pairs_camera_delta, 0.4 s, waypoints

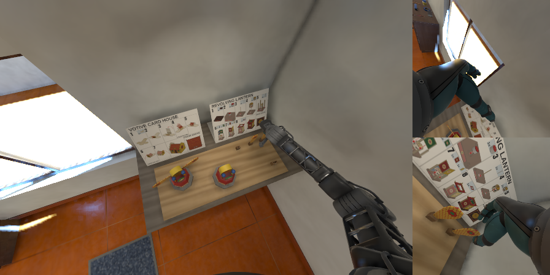R 376 -41 860, 48 25 84, -33 -84 43, 45, tips 15 17 125, 23 77 126, 7 77 125, -10 40 66. L -378 -48 189, 22 -48 85, 95 -9 -30, 96, tips 15 12 123, 21 -106 124, 4 -106 125, -13 -107 122. Base. Head -9 63. Camera 927, 0 -45 -89

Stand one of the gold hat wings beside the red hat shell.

R: position x=+16 y=+10 z=+34 rotation rx=+0.4 ry=-0.2 rz=+0.1 grip=-13 thumb thumb_x=+1 thumb_y=+10 thumb_z=+0 index index_x=+0 index_y=-8 index_z=+0 middle middle_x=-1 middle_y=-8 middle_z=+0 ring ring_x=+0 ring_y=+0 ring_z=+0 | base forward=+0 left=+0 turn_left=+0.0 | head pan=+0.1 tilt=-0.1
